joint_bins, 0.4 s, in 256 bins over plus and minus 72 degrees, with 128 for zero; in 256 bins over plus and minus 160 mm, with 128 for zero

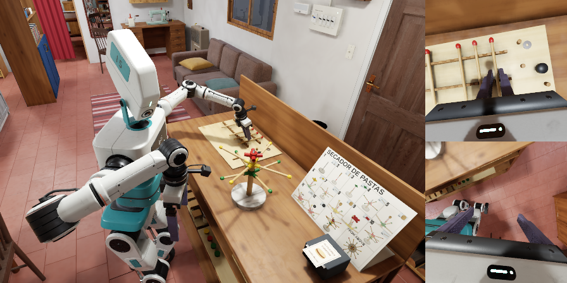R joints 0 116 31 122 -51 99 -137, 294 -327 290, 0 0 -100, 0 -100 0, 128. L joints 104 71 -117 84 81 -63 48, 535 537 56, 29 18 -94, 52 -86 -1, 19. Torso joints 378. Base. Camera 449 -853 949, -8 82 -56, 99 11 1

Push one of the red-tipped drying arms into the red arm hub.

128 128 128 128 128 128 128 255 126 127 122 127 128 137 130 37 128 128 128 128
